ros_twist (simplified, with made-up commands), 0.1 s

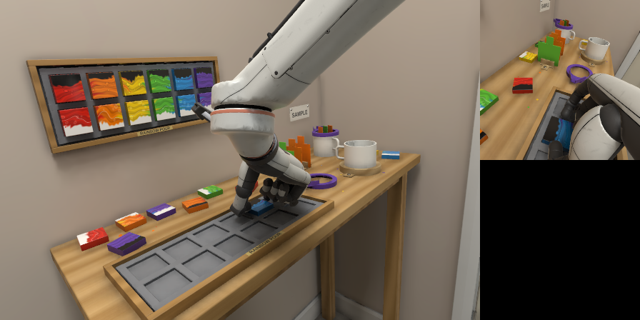R 552 53 18, 41 11 -91, 27 -96 0, 28, tips 23 32 155, 24 99 156, 9 63 93, -15 60 82, -32 59 74. Base. Camera 44 326 280, 87 -42 -26, -45 -89 -10

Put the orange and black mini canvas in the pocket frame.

twist: {linear: {x: 0.011, y: 0.014, z: 0.067}, angular: {x: 0.00, y: 0.00, z: -0.04}}
gripper: {position: 0.027}
thumb: {thumb_x: 0.000, thumb_y: 0.008, thumb_z: -0.010}
index: {index_x: 0.000, index_y: 0.000, index_z: 0.000}
middle: {middle_x: 0.000, middle_y: -0.001, middle_z: 0.026}
ring: {ring_x: 0.000, ring_y: -0.005, ring_z: 0.030}
little: {little_x: -0.001, little_y: -0.007, little_z: 0.015}
cmd_vel: {linear: {x: 0.000, y: 0.000}, angular: {z: 0.00}}
